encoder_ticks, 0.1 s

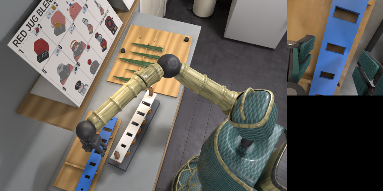R joints 117 -11 80 75 -59 -85 -27, 618 378 941, -1 -2 -100, -95 -32 2, 75. Torso joints 433. Base. Camera 145 605 2223, 31 -41 -86, -80 -60 0
3384,1923,2959,2898,1375,1083,1738,75,433,0,0,2048

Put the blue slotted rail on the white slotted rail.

3374,1922,2943,2910,1369,1104,1740,71,433,0,0,2048
